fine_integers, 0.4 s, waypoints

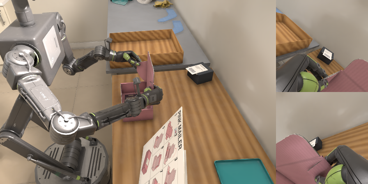R 564 -66 947, -6 94 -34, 100 6 -3, 3, tips 15 32 123, 21 50 125, 6 51 124, -12 53 120, -28 56 108. L 498 128 970, 76 -54 -37, -57 -82 2, 0, tips 16 -41 124, 22 -55 126, 4 -54 125, -14 -52 121, -27 -50 109. Base. Camera 510 -961 1639, -2 78 -62, 100 0 -3
56366,-6572,94746,-14248,-14746,-9594,332,1486,3174,12300,2120,4957,12501,592,5054,12444,-1246,5276,11957,-2754,5600,10834,49765,12836,97031,22402,-6835,15096,0,1582,-4102,12428,2173,-5456,12615,444,-5427,12489,-1353,-5195,12098,-2723,-4966,10925,0,0,0

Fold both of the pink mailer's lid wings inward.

56276,-6326,94733,-14210,-14765,-9565,29,1584,6385,10890,1817,2690,11202,486,3789,11672,-1234,5188,11915,-2763,5594,10831,49939,10256,97118,22403,-6686,15190,0,1698,-5864,11745,2026,-4175,12109,443,-5046,12298,-1257,-4955,12024,-2714,-4962,10926,0,-13,0
